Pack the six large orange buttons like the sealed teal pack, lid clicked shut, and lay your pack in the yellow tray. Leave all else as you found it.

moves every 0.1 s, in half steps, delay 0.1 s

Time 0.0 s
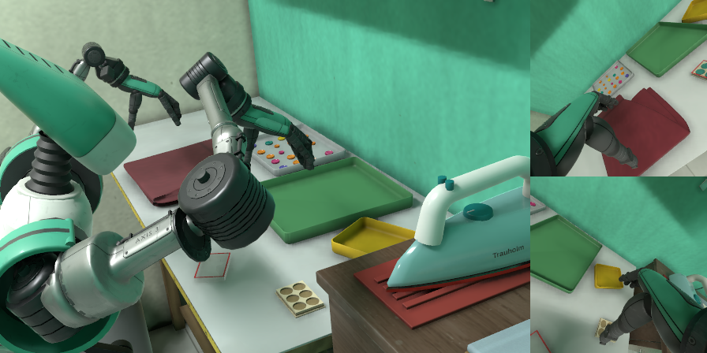C525 R491624524500600500596500528096t515488623i521606624m504606625r487607622l472604602e477595434 L417636635501600500404501471096t515512623i521394624m504394625r487393622l472396602e338645603

hold
B501504497
B502515489
B505529478
B507542469
B509550463
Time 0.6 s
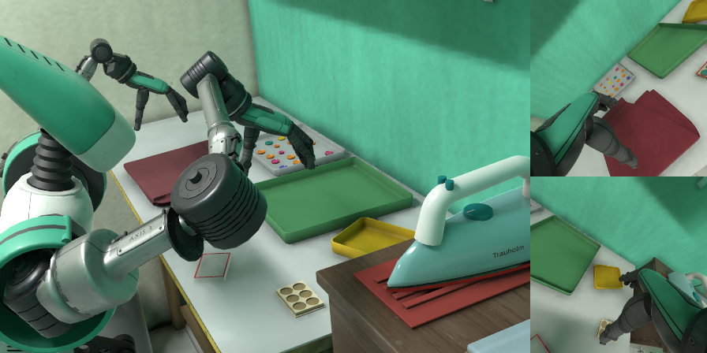C525 R491624527500600500597500522096t515488623i521606624m504606625r487607622l472604602e472595439 L424635642501600501403501476096t515512623i521394624m504394625r487393622l472396602e343645616

B510554460
B511553460
R501500497 L501498497 B509548464
B507539471
B504526480
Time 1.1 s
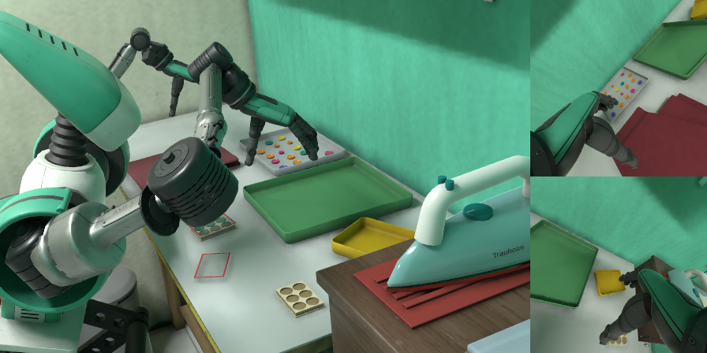C525 R494624539500600500600500509096t515488623i521606624m504606625r487607622l472604602e463595452 L443636662500600500401500490096t515512623i521394624m504394625r487393622l472396602e359645645

B502511490
hold
hold
hold
hold
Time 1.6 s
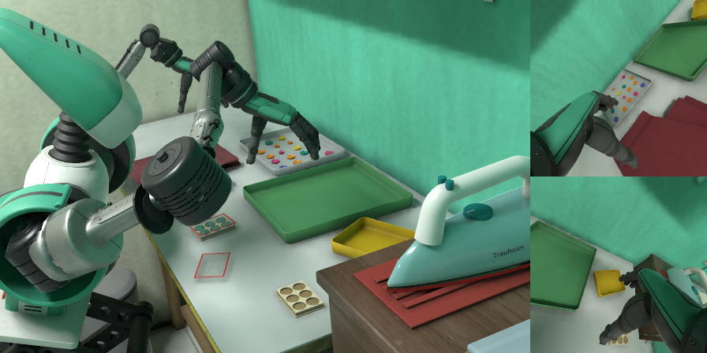C525 R494624538500600500600500507096t515488623i521606624m504606625r487607622l472604602e462595453 L445635662501600500400501491096t515512623i521394624m504394625r487393622l472396602e362645648

hold
hold
hold
hold
hold
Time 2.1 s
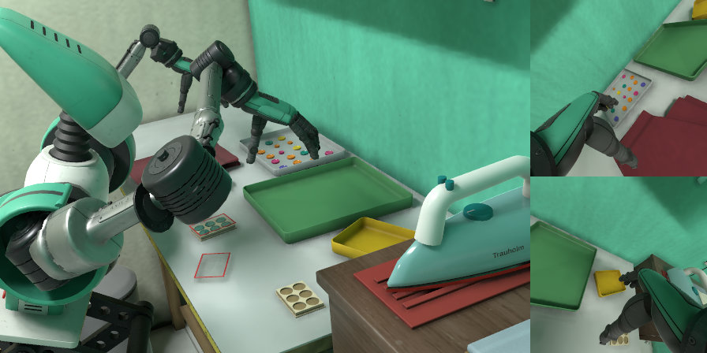C525 R494624539500600500600500507096t515488623i521606624m504606625r487607622l472604602e462595453 L445636663501600500400501491096t515512623i521394624m504394625r487393622l472396602e362645648

hold
L500500500
L504502499498502501500
L509506497497504499500
L516508497495508498500e514510504
L520512495495510498500e523518505
L525514493493512498500e525514506
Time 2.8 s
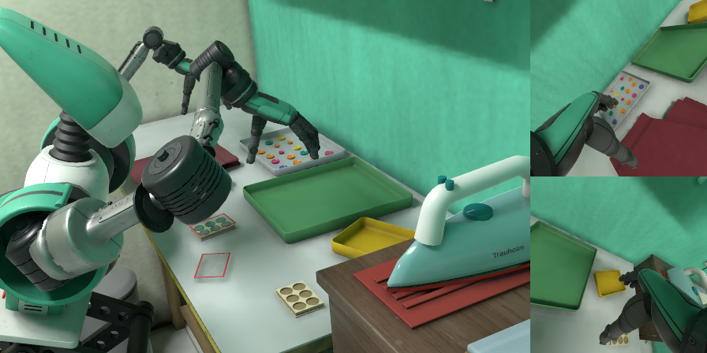C525 R494624538500600500600500507096t515488623i521606624m504606625r487607622l472604602e462595453 L448638662501600497400501496096t515512623i521394624m504394625r487393622l472396602e365647649

L531516491493514498500e525512506
L536518487490518497500e530514506
L542518485490520497500e534514507
L545518484492520496500e539512508
L548516481492522496500e539510508
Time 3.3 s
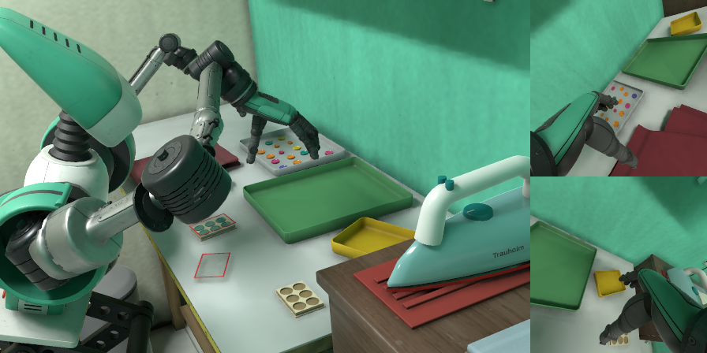C525 R494624538500600500600500507096t515488623i521606624m504606625r487607622l472604602e462594453 L459642658502599489401504513096t515512623i521394624m504394625r487393622l472396602e373650651

L551516478492524496500e543506508
L553514477494524496500e545504507
L553512477497524497500e547500507
L553512477497524497500e547496507
L551508478499524496500e547492507
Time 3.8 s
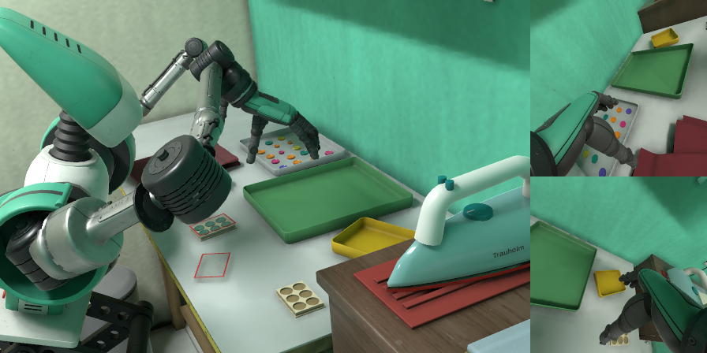C525 R494624538500600500600500507096t515488623i521606624m504606625r487607622l472604602e462594453 L473646652501599484406507534096t515512623i521394624m504394625r487393622l472396602e385649653

L550508478501522497500e542490506
L547506482503520497500e540484505
L542506487503520497500e537482504
L538504493504518499500e533478503
L534504499506514498500e529478505
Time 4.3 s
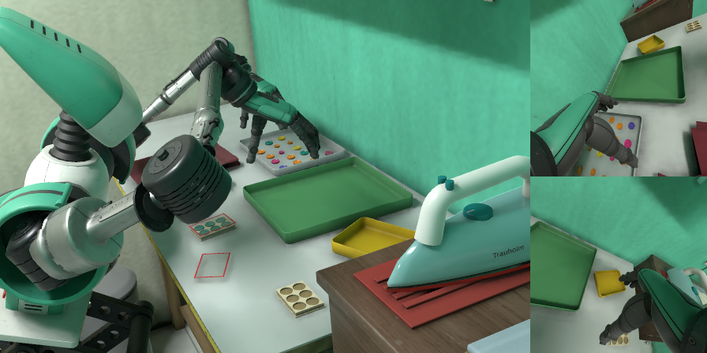C525 R494624538500600500600500507096t515488623i521606624m504606625r487607622l472604602e462594453 L485648648499599486415507552096t515512623i521394624m504394625r487393622l472396602e396644654

L531502504508512497500e525476504
L526502508506510498500e520476503
L520498514506508500500e518474502
L513500519508506499500e511474502
L511500524508506497500e505474502
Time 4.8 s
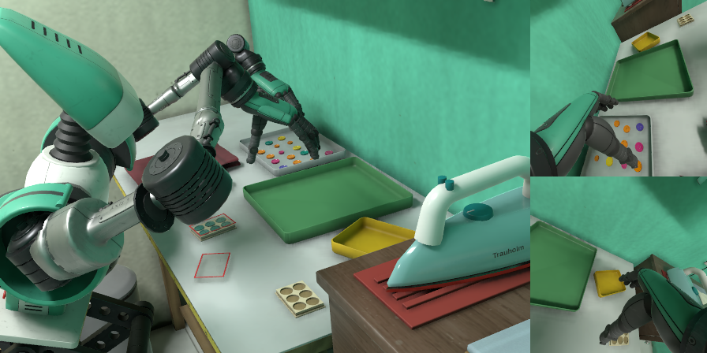C525 R494624538500600500600500507096t515488623i521606624m504606625r487607622l472604602e462595453 L491649651499600493420504560096t515512623i521394624m504394625r487393622l472396602e401638655

L509502525506504498500e503476503
L505502526506502500500e501480502
L501500527506500500500e501482502
L499498526e496482501
L497500522504500499500e496486501
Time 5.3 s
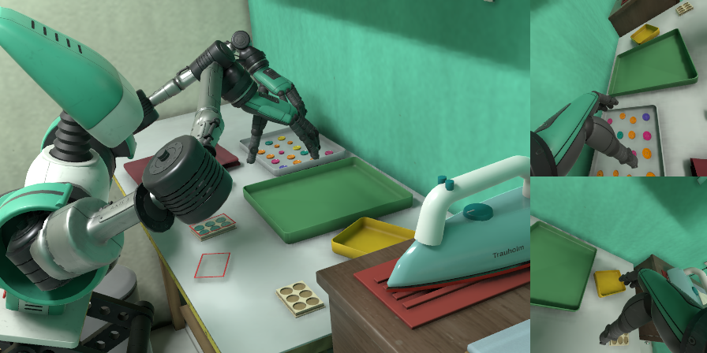C525 R494624538500600500600500507096t515488623i521606624m504606625r487607622l472604602e462595453 L492649658499600497421501562096t515512623i521394624m504394625r487393622l472396602e402632656

L498500520e498492501
L500502517504498499500e496492501
L498502513e496494501
L498498507e503496501
Le500498500
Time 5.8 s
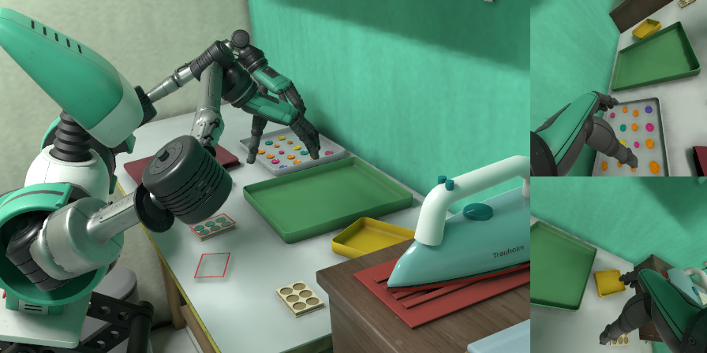C525 R494624538500600500600500507096t515488623i521606624m504606625r487607622l472604602e462595453 L492649662500600500421501561096t515512623i521394624m504394625r487393622l472396602e401630656

hold
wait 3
Lm500503500
Li498500500m500520498r500513502l500503502
Li496500500m500547483r500540494l502524507
Li495500500m502556459r502561468l506556494
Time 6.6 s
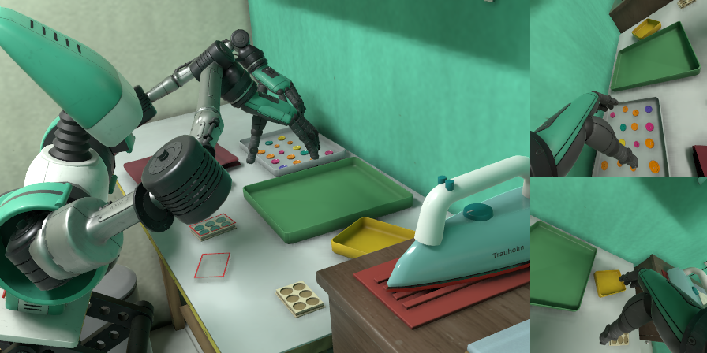C525 R494624538500600500600500507096t515488623i521606624m504606625r487607622l472604602e462595453 L492649662500600500421501561096t515512623i520394624m504406625r487400623l472397603e401630656

Lm502540454r503552450l507562465
Li498500500m502517466r502526453l505539454
Lr501506474l502511463
Ll500500487
Lt500499500i500501500m500500499r500500496l500499494
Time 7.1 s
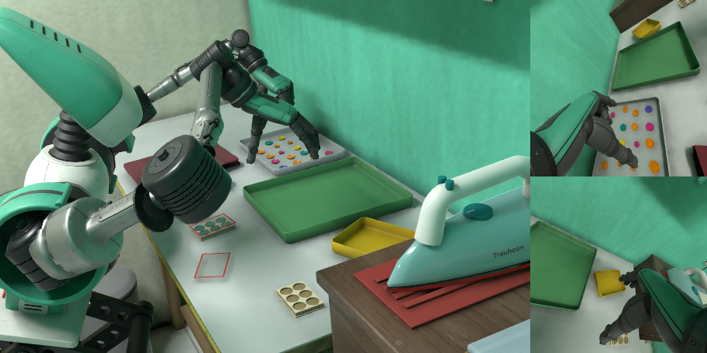C525 R494624538500600500600500507096t515488623i521606624m504606625r487607622l472604602e462595453 L492649662500600500421501561071t515512623i516395624m506457575r490460569l479462563e401630656

R498496484 L505510502t500494501i499507501
R499494460 L516526503501500502500t500488501i500511501
R500490432 L524546502t500486501i500514499
R499486411 L529560503t500487496i500514492
R496484399 L522566503t500488489i500514485
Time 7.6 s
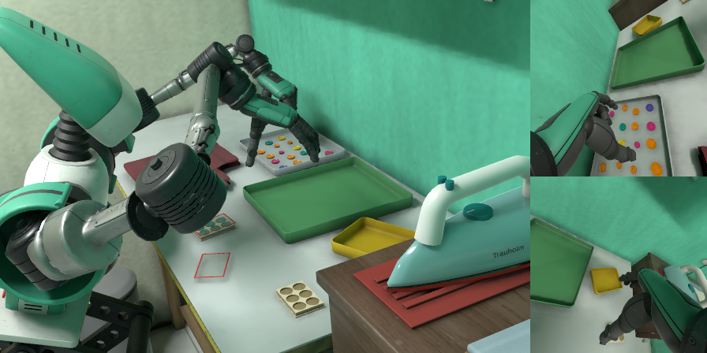C525 R494623528500600500600500507096t515488623i521606624m504606625r487607622l472604602e459597442 L496657663499600500421500561051t515499624i515409624m506457575r490460566l478461559e404633655

R496482393 L516564503t501488483i501511485
R496482391 L509554501t500491486i501510490
R498482391 L504542499t500489491i501509496
R498484391 L500524500t499497499i499499500
R496484391e434524434 Lt501491498i501506498m500500498r500499499l501500499
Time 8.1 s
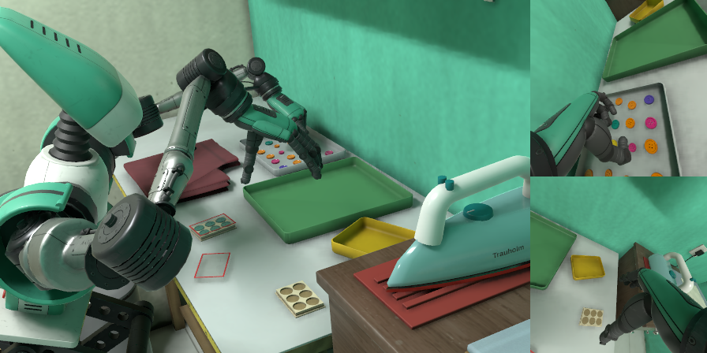C525 R493618500500600501600500507096t515488623i521606624m504606625r487607622l472604602e445605420 L499671663499600500421499561024t516481607i517428608m506457575r490460566l478461559e404636655

R496482391 Lt501499500i501503500m500500499r500499500l501500500
R498480391 Lt501497499i501504500
R498482391 Lt500499500m500500501r500500501l500500501
R498484391 Lt500498500
R497484389 Lt500494498i501508497m500500499r500500499l500500499
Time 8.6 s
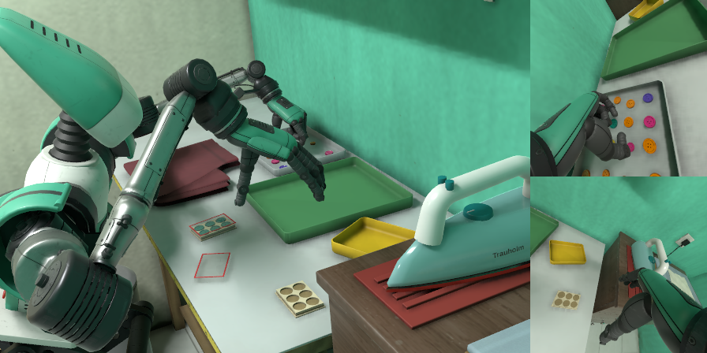C525 R492614470500600501600500508096t515488623i521606624m504606625r487607622l472604602e428613407 L499672663500600500421500561019t517477606i517430608m506457574r490460566l479461560e404636655

R496482391 Lt500501500i499500500m500500499r500500499l500500499
R496482398 Lt501500500i499499500m500500501r500500501l501500500
R497484408 Lt500502501i499496501m500500501r500500501l500500501
R499488424
R500492445
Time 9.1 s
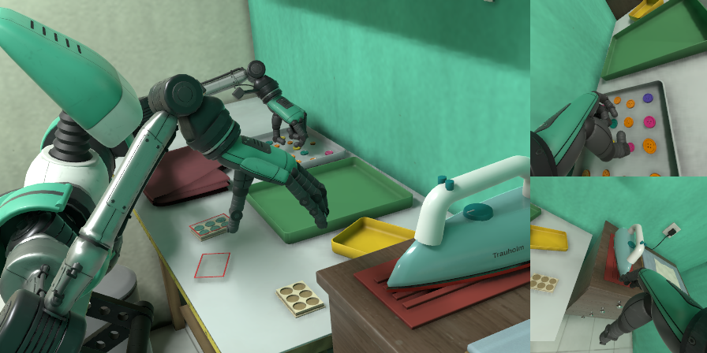C525 R490610443500600501600500508096t515488623i521606624m504606625r487607622l472604602e417619402 L499671663500600500421500561017t517476606i517431608m506457574r490460566l479461560e404636655

R499496468
R499498490497500499500
hold
hold
R500498500
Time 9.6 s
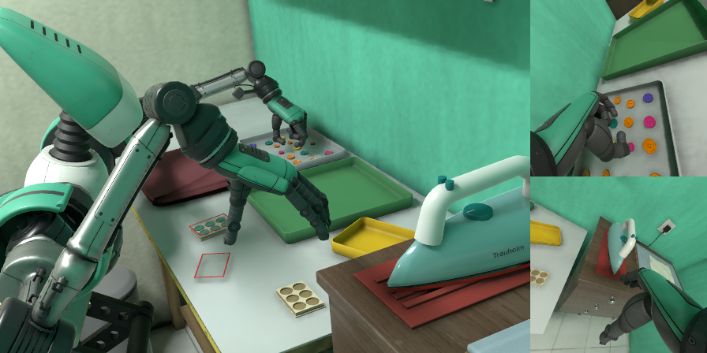C525 R490609438500600500600500508096t515488623i521606624m504606625r487607622l472604602e416619402 L499672663499600500421500561017t517476606i517430608m506457574r490460566l478461560e404636655

Le499486503
hold
Le494482502
Le494480502
hold
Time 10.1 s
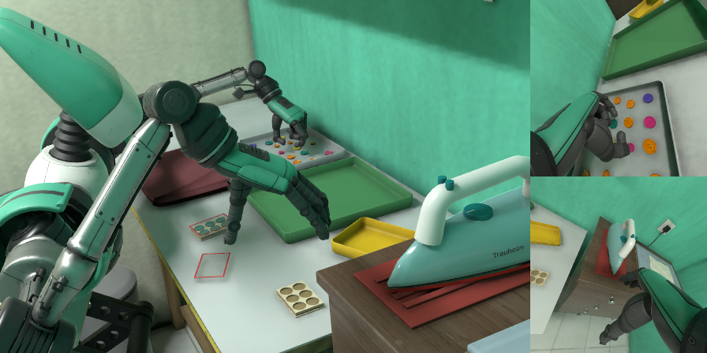C525 R490609438500600500600500508096t515488623i521606624m504606625r487607622l472604602e416619402 L499672663499600500421499561017t517476606i517430608m506457574r490460566l478461560e404632655

Le496484501
hold
Le496484501
hold
Le496484501
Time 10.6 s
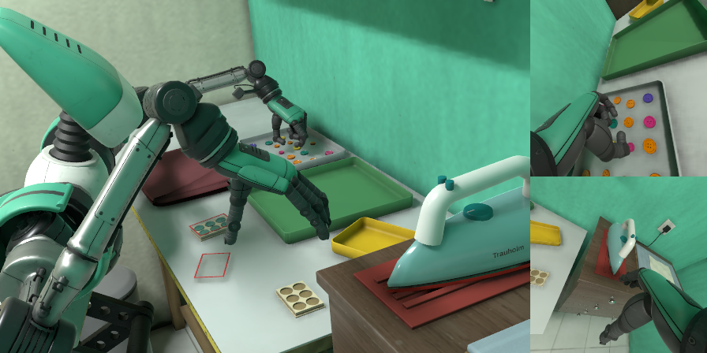C525 R490609438500600500600500508096t515488623i521606624m504606625r487607622l472604602e416619402 L499671663500600500421500561017t517476606i517430608m506457574r490460566l478461560e403629656

hold
hold
hold
hold
L502512495
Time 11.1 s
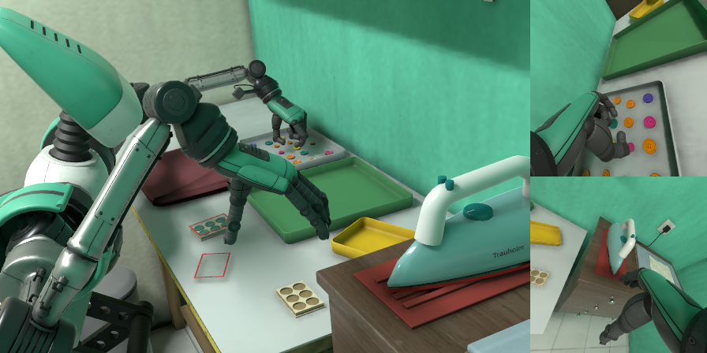C525 R490609438500600500600500508096t515488623i521606624m504606625r487607622l472604602e416619402 L499671663500600500421500561017t517476606i517430607m506457574r490460566l478461560e403628656

L505524490
L504530488
L503526490
L502524495
L501522497
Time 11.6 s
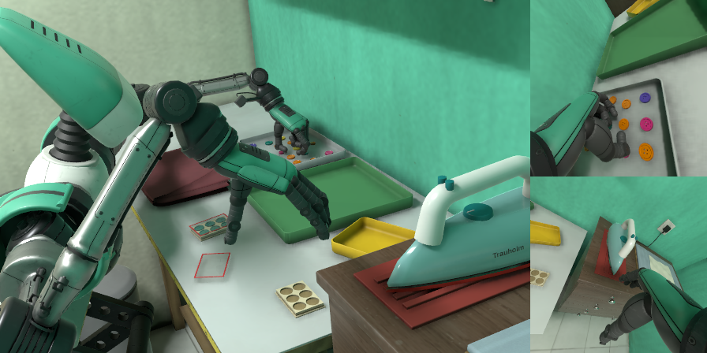C525 R490609438500600500600500508096t515488623i521606624m504606625r487607622l472604602e416619402 L500678661499600500421499561017t517476606i517430608m506457574r490460566l478461560e403629656

L499522498
L498522501
L498522501
L500522500501502502500i500500502
R503500503 Li500499502
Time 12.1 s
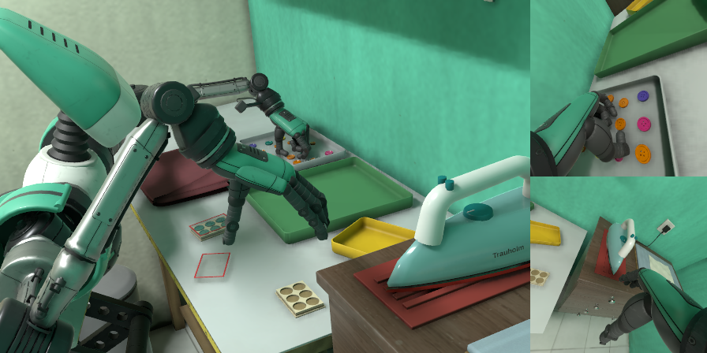C525 R490609437500600500600500508096t515488623i521606624m504606625r487607622l472604602e416619402 L500680661501600500421500561017t516476605i517431606m506457574r490460566l478461560e403629656

Lt501498501i500501501m500500499r500500499l501500499
L498520501t501496500i500503500m500500497r500500497l501500497
L498510501
L496500501i500502501m500500497r500500497
L494500500t501499501m500500497r500500497l501500497
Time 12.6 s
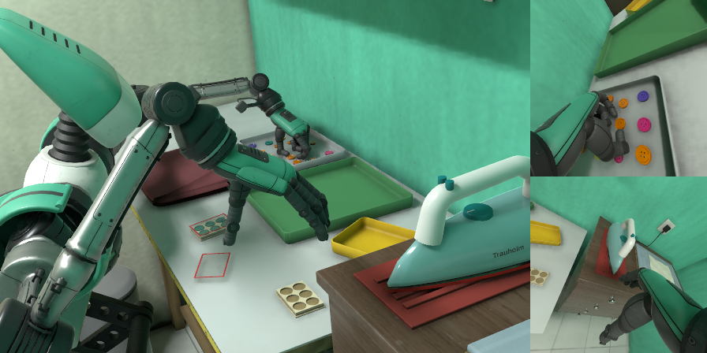C525 R490609438500600500600500508096t515488623i521606624m504606625r487607622l472604602e416619402 L500680661500600500421500561012t517472605i518433606m506457571r490460563l479461557e403629656

L491502499t500501501i500500501m500500497
Lt499504501i499496502m500500504r500500502l500500502
Lt499505501r500501503
Lt500505501i499495502r500500502
Li499496502r500500502l500500502
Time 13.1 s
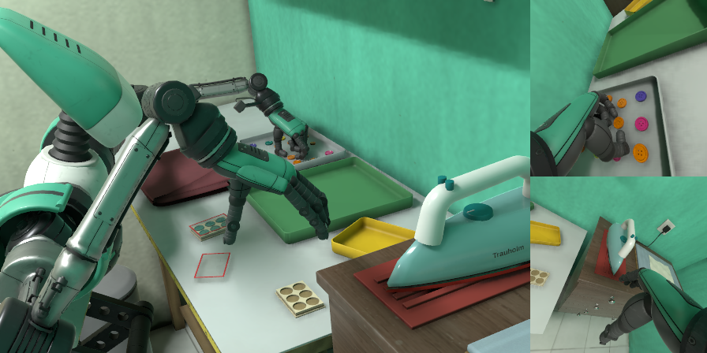C525 R490609438500600500600500508096t515488623i521606624m504606625r487607622l472604602e416619402 L499679661500600500421500561016t517476606i517432606m506457574r490461564l479461558e402629656

Lt501499501i500500502r500499502
L499504503t500496500i500503501
Li500504501
Lt500496500i500504501
Li500504501
Lt501498500i501504501
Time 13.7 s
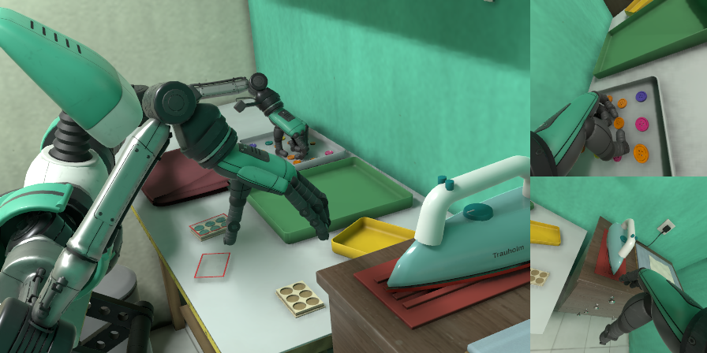C525 R490609438500600500600500508096t515488623i521606624m504606625r487607622l472604602e416619402 L499679661500600500421500561012t517472606i518435607m506457574r490460566l479461559e402629656

Lt501498500i501504501
Lt500499500i500500501
Lt500499499i500501499m500500499r500500499l500500499
Lt500498498i500503498m500500497r500500497l501500497
L498504501i500503499
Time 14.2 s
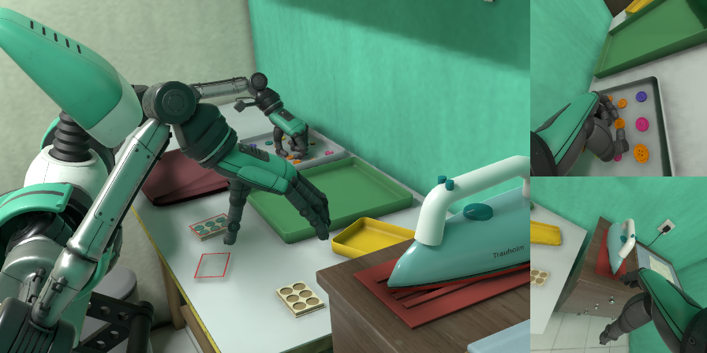C525 R490609438500600500600500508096t515488623i521606624m504606625r487607622l472604602e416619402 L499679661500600500421500561009t517471606i518437607m506457574r490460565l479461559e402629656

L498494501t500497499i500504499m500500497r500500497
L498480501m500500497r500500497l500500498
L499460498m500500497l500500498
L500446487m500500497r500500497l500500498
L499446456t500499500i501503500m500500497r500499498l500499498
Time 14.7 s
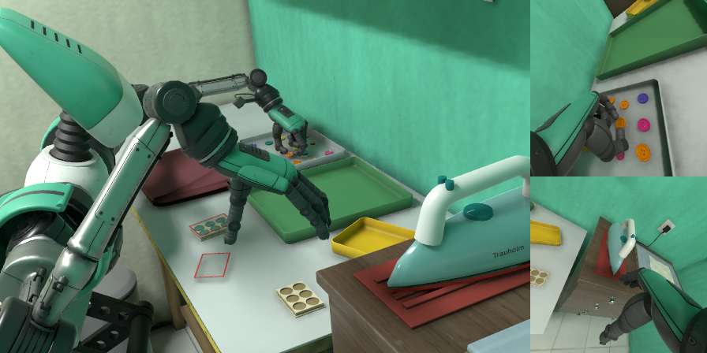C525 R490609438500600500600500508096t515488623i521606624m504606625r487607622l472604602e416619402 L499674660500600500421500561008t518470606i518437607m506457568r490460561l479461555e402628656

L498458422m500499499l500499499
L499478401t500499499
L500492392500498500500m500500501r499499501l500500501
L499500388
L499500388i500503498e504494501
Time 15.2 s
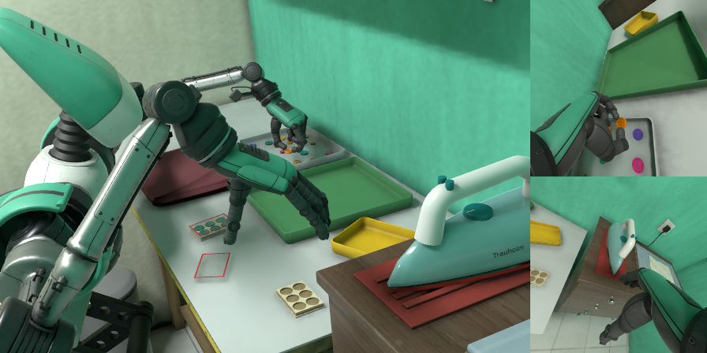C525 R490609438500600500600500508096t515488623i521606624m504606625r487607622l472604602e416619402 L499666637500600501421499561008t518470606i518438608m506456567r490459560l478460554e399627656

L499500388e513494500
L499500388500498500500r500500499l501499499e521494499
L499504388e528498496
L501498389e538498493
L499498388l500500501e545494490
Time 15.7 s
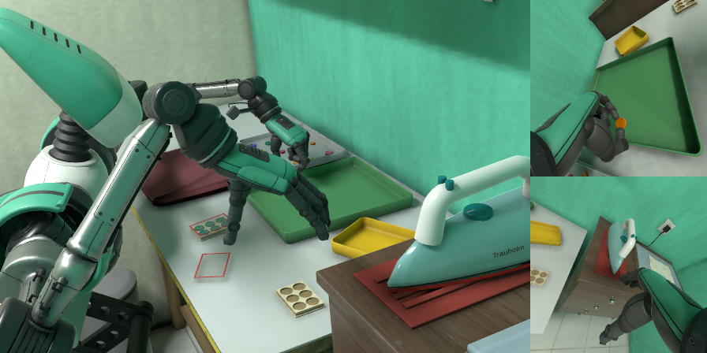C525 R490609438500600500600500508096t515488623i521606624m504606625r487607622l472604602e416619402 L498667607500600501420499560008t518470606i518438608m506456567r490459560l479459554e405626655

L497500389r500500501
L499500390500498500500
L499502390
L499500388e569490474
L499500388e575488465
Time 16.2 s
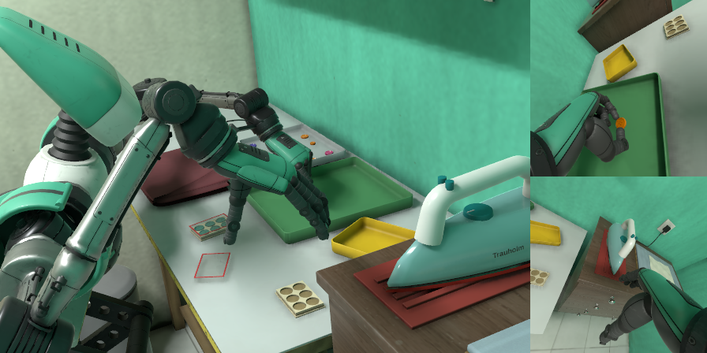C525 R490609438500600500600500508096t515488623i521606624m504606625r487607622l472604602e416619402 L498667577499600501420499560008t518470606i518438608m506456567r490459561l478459555e421624650

L499498390499498498500e576488458
L499498390e578488449
L499500390e576486444
L499500390
L499500388
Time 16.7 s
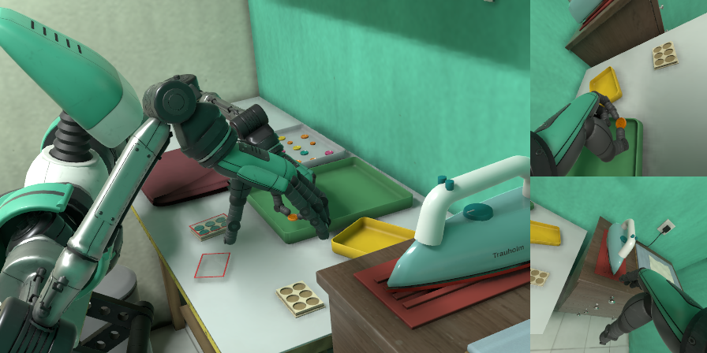C525 R490609438500600500600500508096t515488623i521606624m504606625r487607622l472604602e416619402 L498667547500600501419499559008t518470606i518438608m506456567r490459561l478459555e442621636

L501500387500498500500
L501500389e563490414
L499502390e555488411
L498506399e544494415
L499512411499498498500t499499499e534502422
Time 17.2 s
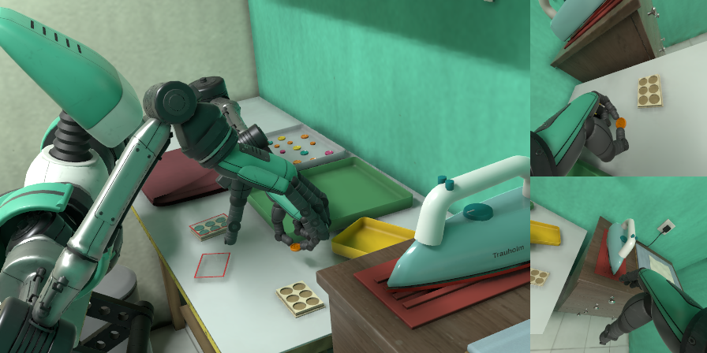C525 R490609438500600500600500508096t515488623i521606624m504606625r487607622l472604602e416619402 L497667517499600501419499558008t518470606i518438608m506456567r490459561l478459555e458619612

L498520441i501504498r500500499l501500499e521508446
L498530469t499498499m500500499e512514473
L500520489t500499499r500500498
Li500503498r500500499
L500500500
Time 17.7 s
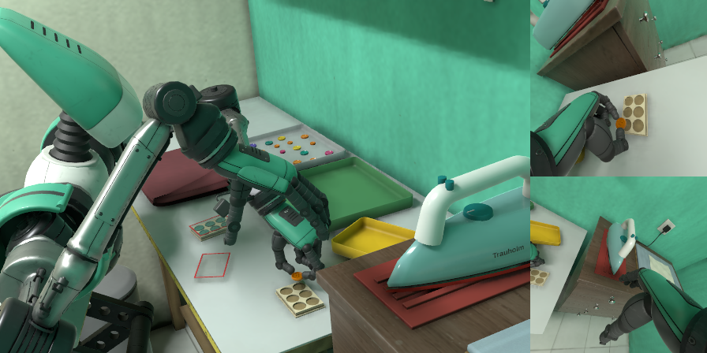C525 R490609438500600500600500508096t515488623i521606624m504606625r487607622l472604602e416619402 L497672506499600501418499558008t517470607i518438608m506456567r490459559l479459554e461621604

Lm500500501r500500501
L498502501l500500501
L500510500
L499520498
L497526499
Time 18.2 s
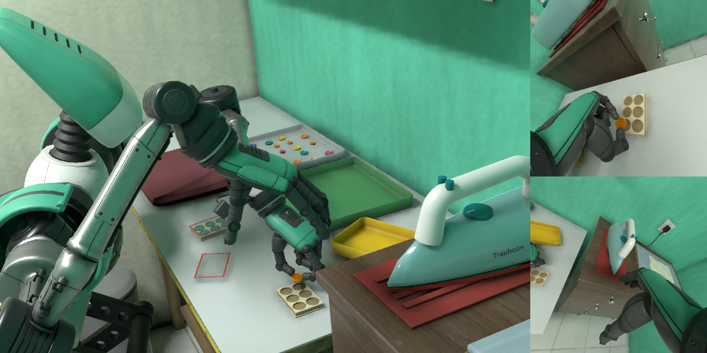C525 R490609438500600500600500508096t515488623i521606624m504606625r487607622l472604602e416619402 L497674506500600501418499558008t518470606i518438607m506456567r490459560l478459555e461622604

L498522501
L501512502
L500504500
hold
hold
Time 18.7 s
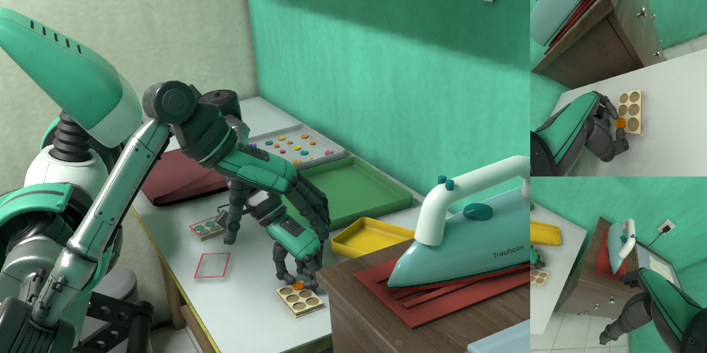C525 R490609438500600500600500508096t515488623i521606624m504606625r487607622l472604602e416619402 L497678506500600500418500558008t518470606i518438607m506456568r490459560l478459555e461624604

L501502502t499499499
Lt499498499i501504499r500500499l500500499
Lm500500499
Lm500499498r500499498l500500498
L500502500
Lm500499498r500499498
Li500503499m500500499r500500499
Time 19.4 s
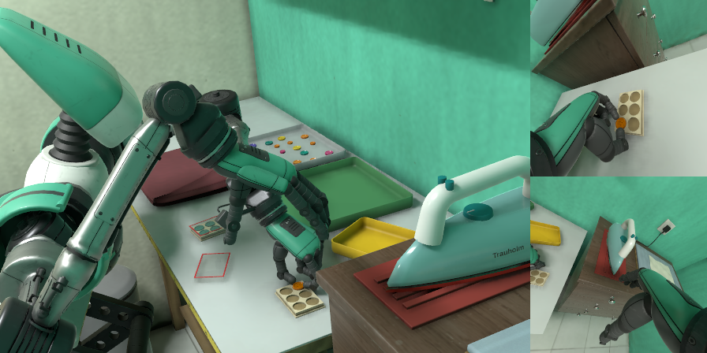C525 R490609438500600500600500508096t515488623i521606624m504606625r487607622l472604602e416619402 L497678506500600500418500558009t517470607i518438607m506455565r490458558l478459553e461624604

L500502500500504500500t500499500i500501500m500501500r500501500
L500502500500506500500t500501500i500499500r500500501l500500501
Lt500502500i500498500m500500501r500500501
Lt500503500i500497500
L500502500
hold
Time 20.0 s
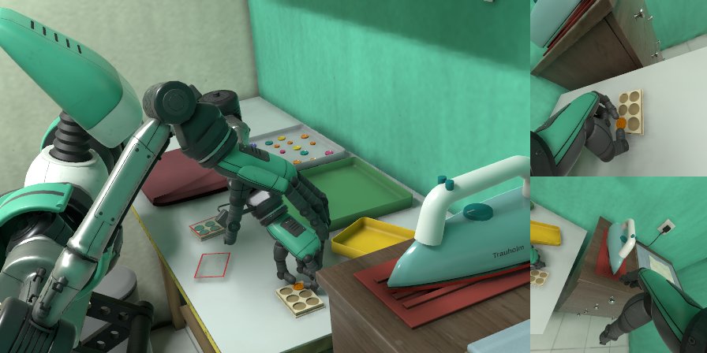C525 R490609438500600500600500508096t515488623i521606624m504606625r487607622l472604602e416619402 L497678506500600500420500560012t517472606i518436607m506456566r490458559l478459554e461624604

L500498500t499504501i499496501
L499478503t499505501i499494501m500501503r500500502l500500502
L499458509500502500500t500505500i499493501m500501505r500500503l500500503
L497448533500504500500t500501499i499497500m500500506r500499504e486472532
L492450562500506500500m500500505r500500502e474476560
L488468587500512500500i500501500r500500502l500500502e462490584
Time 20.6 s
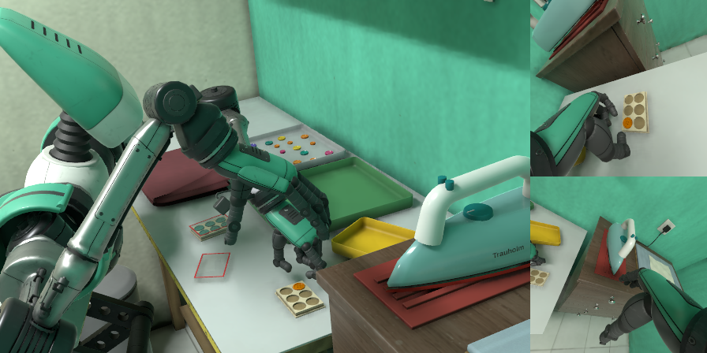C525 R490609437500600500600500508096t515488623i521606624m504606625r487607622l472604602e416619402 L497669510500600500421500561019t517477606i517429608m506456571r490458562l478459556e458619611

L486488600501516502500t500499500i500501500m500500502e450506594
L487498606499516503500i500501500r500500502e440510593
L487500608499516503500r500502503l501501502
L487500608501516502500
L487500608501516502500r500501501l501501501
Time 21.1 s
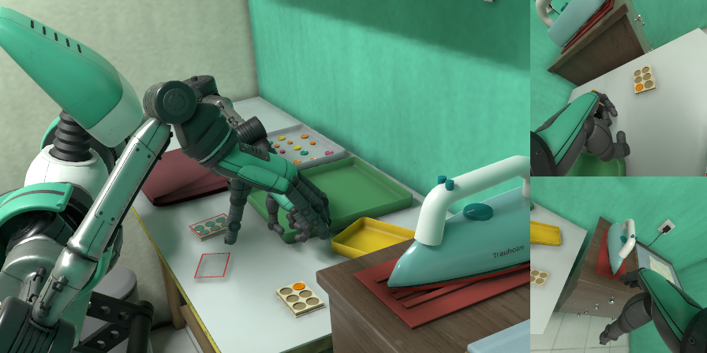C525 R490609438500600500600500508096t515488623i521606624m504606625r487607622l472604602e416619402 L494667538500600500430500571018t517476606i517430608m506456574r490459565l478460559e442622636

L487500608500516500500
L487498608500516500500
L487498608501514502500e419508548
L487498606501514502500e422502538
L487498608501516502500
